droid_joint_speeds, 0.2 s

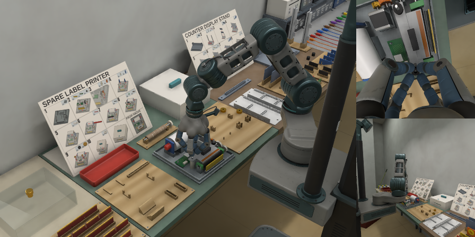R joints 54 -109 29 103 0 48 -62, 387 187 90, 0 0 -100, -45 89 0, 14, tips 0 -16 157, 17 0 157, 0 17 157, -17 0 156. Torso joints 577. Base. Camera -374 1217 1130, 51 -64 -58, -77 -64 2

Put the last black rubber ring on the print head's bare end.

[-0.01, 0.00, 0.04, 0.01, 0.00, -0.05, 0.00, 0.93, 0.000, 0.000, 0.000, 0.000, 0.000, 0.000, 0.000, 0.000, 0.000, 0.000, 0.000, 0.000, 0.000, 0.000, 0.000, 0.00]
